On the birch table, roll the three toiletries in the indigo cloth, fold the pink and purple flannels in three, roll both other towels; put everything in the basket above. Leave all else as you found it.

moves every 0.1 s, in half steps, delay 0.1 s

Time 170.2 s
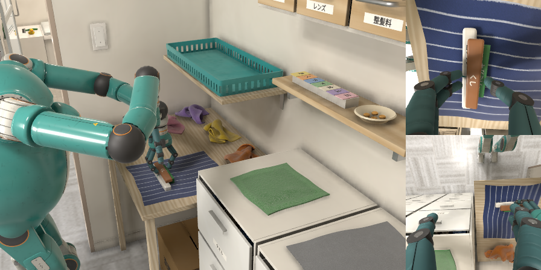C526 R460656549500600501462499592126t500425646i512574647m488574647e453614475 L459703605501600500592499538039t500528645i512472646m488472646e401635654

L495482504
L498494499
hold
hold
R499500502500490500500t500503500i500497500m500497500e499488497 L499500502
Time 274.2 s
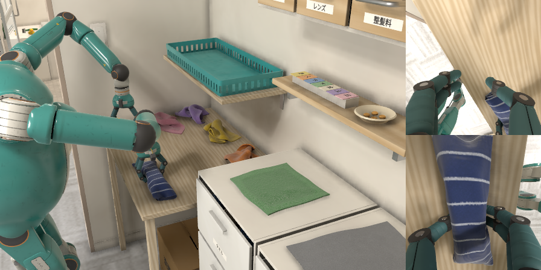C526 R446711599501600500407501462045t500463646i512525646m488525647e453635526 L417687663500600500599500487044t500531646i512470647m488470647e363583688

R487504495
hold
hold
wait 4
E500495
E499473
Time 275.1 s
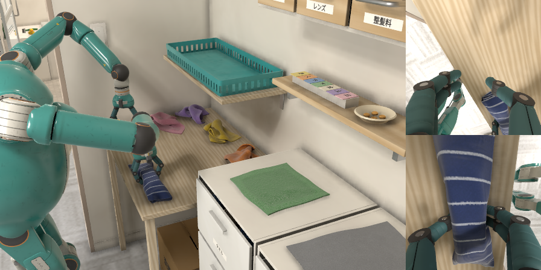C526 R444712598501600500407500462045t500463646i512525647m488525647e453636526 L417687662500600500599500487044t500531646i512470647m488470647e363583688

E498441
E497411
E496393
E496395
E497417
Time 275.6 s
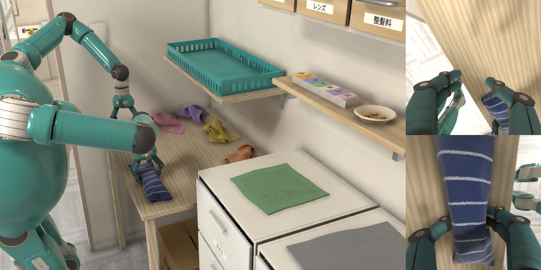C526 R444712598501600500407501462045t500463646i512525647m488525647e453636526 L417687662500600500599500487044t500531646i512470647m488470647e363583688

hold
hold
hold
hold
hold
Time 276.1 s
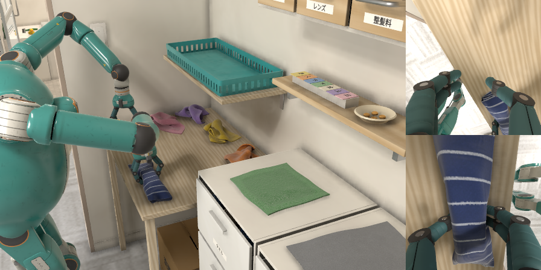C526 R444712598501600500407501462045t500463646i512525647m488525647e453636526 L417687662500600500599500487044t500531646i512470647m488470647e363583688

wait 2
R502492501
R505486503501500498500
R510476503502500496500
R513468505
R515460506501500498500
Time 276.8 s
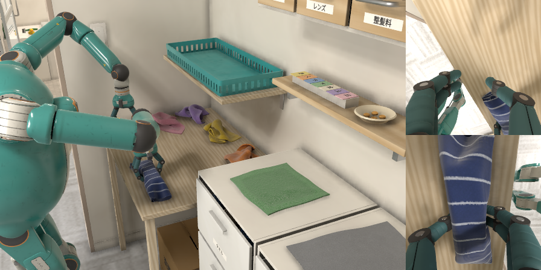C526 R446707599502600501408502462045t500463646i512525647m488525647e454633525 L417687662500600500599500487044t500531646i512470647m488470647e363583688

R517458507502500496500
R517454507503500495500
R517450507503500495500
R519442510503500495500
R522436509502500492500
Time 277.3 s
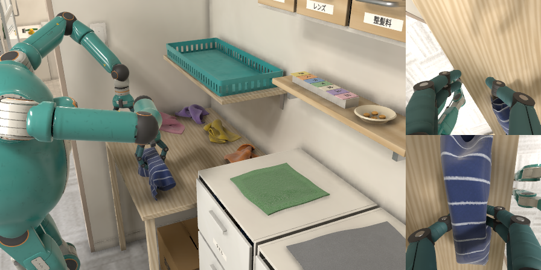C526 R451694601506600503408507462045t500463646i512525647m488525647e456625525 L417687662500600500599500487044t500531646i512470647m488470647e363583688

R524430510502500492500
R524424510503502495500e506450501
R524422510503500495500
R524420510504500493500
R520420509502500492500
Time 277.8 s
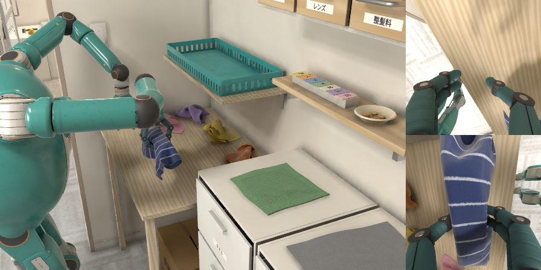C526 R458673604513599506408515463046t500462646i512525646m488525647e458613525 L417687662500600500599500487044t500531646i512470647m488470647e363583688

R519420508502500492500
R516422508504500493500
R514424507504500493500
R511424506503500495500
R509424505503500495500
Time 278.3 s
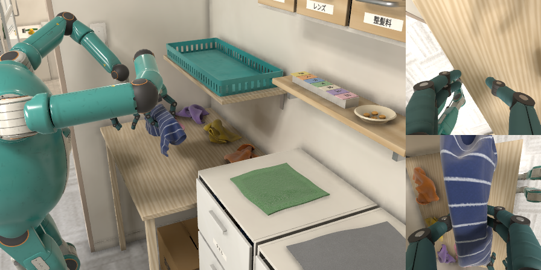C526 R462651606520598509409521463046t500462646i512525646m488525647e457601526 L417687662500600500599500487044t500531646i512470647m488470647e363583688

R509420505501500494500
R509414505501500494500e490448506
R506410506503500495500e487446507
R506408506503500495500e485450508
R504410505503500495500e484450509
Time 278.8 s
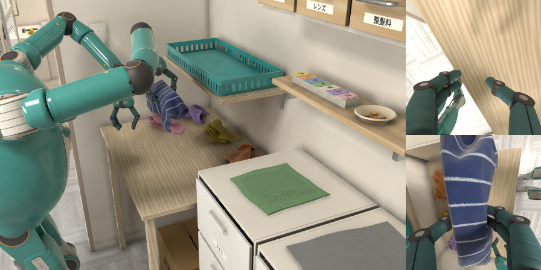C526 R465627607525596511411527464046t500462646i512525646m488525647e454588528 L417687663500600500599500487044t500531646i512470647m488470647e363583688

R504412505503500495500
R505416503502500496500
R504418505501500494500
R504426505501500494500e479454509
R503434504503500495500e476448503
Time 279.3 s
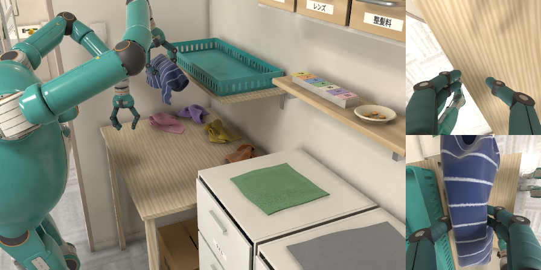C526 R466604608529595512412532464046t500462646i512525646m488525647e449575531 L417687663500600500599500487044t500531646i512470647m488470647e363583688

R504444502503500495500e479456500
R502450501504500493500e483468502
R502472501503502495500
R499478502503500495500
R500492500
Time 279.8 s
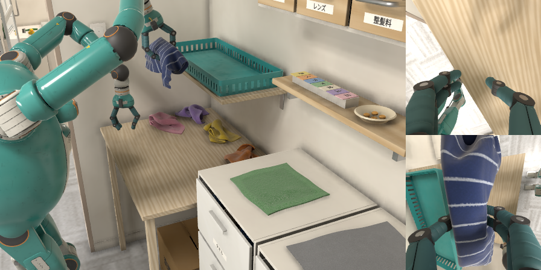C526 R466593609534593514414537465045t500462646i512525646m488525647e445568531 L417687663500600500599500487044t500531646i512470647m488470647e363583688

hold
hold
hold
hold
hold
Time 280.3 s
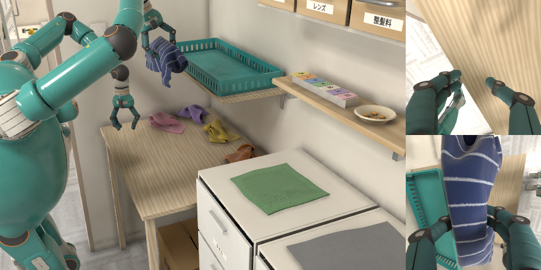C526 R466593609534593515414537465045t500462646i512525646m488525647e445567531 L417687662500600500599500487044t500531646i512470647m488470647e363583688

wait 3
B501500500
B503501500
B504501500
B505502500
B506502500
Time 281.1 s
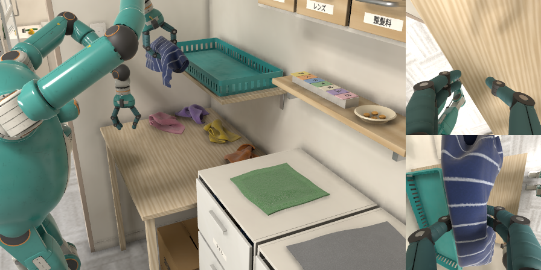C526 R468593610534593515414537465045t500462646i512525646m488525647e447568532 L418687664500600500599500487044t500531646i512470647m488470647e364583689

B507502500
B508502500
B509503501
B510503501
B510503500
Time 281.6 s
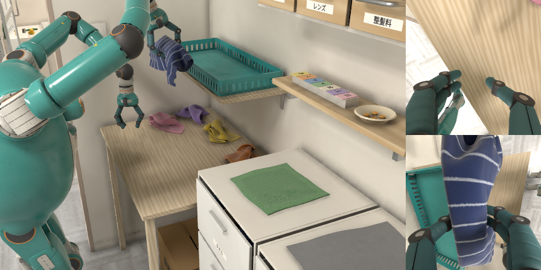C526 R471593613534593515414537465045t500462646i512525646m488525647e450567535 L422687667500600500599500487044t500531646i512470647m488470647e368583692

B509503500
B509502500
B510502500
B510503500
B509503500
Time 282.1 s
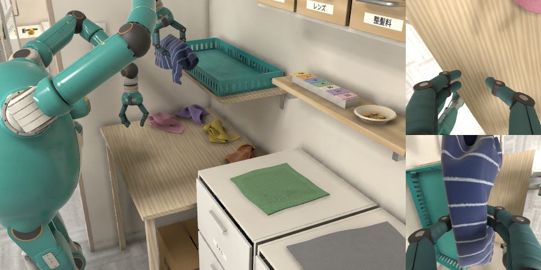C526 R476593616534593515414537465045t500462646i512525646m488525647e455567538 L427687670500600500599500487044t500531646i512470647m488470647e372583695

B508502500
B507502501
B506502501
B505502500
B504501500
